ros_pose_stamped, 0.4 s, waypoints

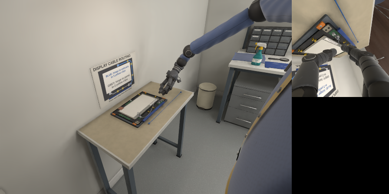R 767 -421 920, 8 76 -65, -86 38 34, 25, tips 0 -22 177, 15 11 178, -15 40 178. Base. Camera 164 330 1468, 61 -59 -52, -72 -70 -5
pose: {position: {x: 0.7670, y: -0.4210, z: 0.9204}, orientation: {x: -0.434, y: 0.797, z: 0.346, w: 0.241}}
gripper: {position: 0.0252}
thumb: {thumb_x: 0.0000, thumb_y: -0.0223, thumb_z: 0.1766}
index: {index_x: 0.0152, index_y: 0.0108, index_z: 0.1782}
middle: {middle_x: -0.0152, middle_y: 0.0401, middle_z: 0.1780}
base: {forward: 0.0000, left: 0.0000, turn_left: 0.000}

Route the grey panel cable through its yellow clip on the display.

pose: {position: {x: 0.7657, y: -0.3762, z: 0.9418}, orientation: {x: -0.589, y: 0.766, z: 0.196, w: 0.163}}
gripper: {position: 0.0254}
thumb: {thumb_x: 0.0000, thumb_y: -0.0229, thumb_z: 0.1767}
index: {index_x: 0.0152, index_y: 0.0112, index_z: 0.1786}
middle: {middle_x: -0.0152, middle_y: 0.0397, middle_z: 0.1779}
